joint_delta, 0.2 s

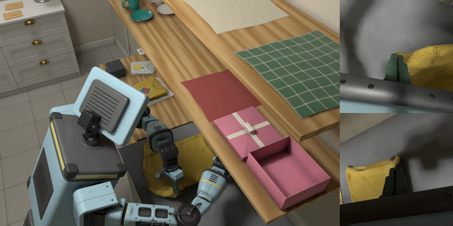R joints 108 32 -81 71 84 -54 37, 707 -145 63, 41 42 -81, 9 -90 -42, 2. L joints 112 -5 -80 88 82 -77 -74, 413 -196 117, -1 -40 -92, -24 89 -39, 2. Torso joints 366. Base. Camera 76 -947 1449, 28 65 -71, 91 -41 -2

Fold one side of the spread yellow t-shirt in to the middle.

R512488488506473491531498 L505530511537509489479501 B500500500
